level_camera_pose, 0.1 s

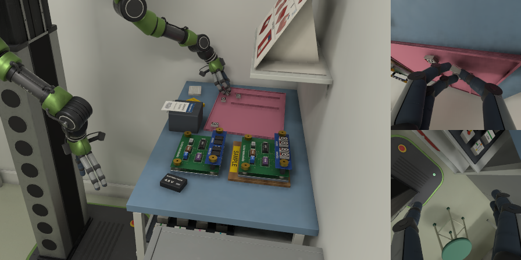R -315 720 918, 23 96 -17, 60 -28 -75, 126, tips 0 -75 146, 12 74 147, -12 74 147. L 148 672 1486, 43 76 -49, 46 28 84, 5, tips 0 13 145, 12 -16 146, -12 -2 144. Base. Camera 1503, 1 51 86, 100 -2 0
R421680479523596483560472425126t500500500i500500500m500500500 L537668622543576451546528584005t500500500i500500500m500500500 B500500500

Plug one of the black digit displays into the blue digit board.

L537668622544574450546529584000t500494498i500510496m500499500
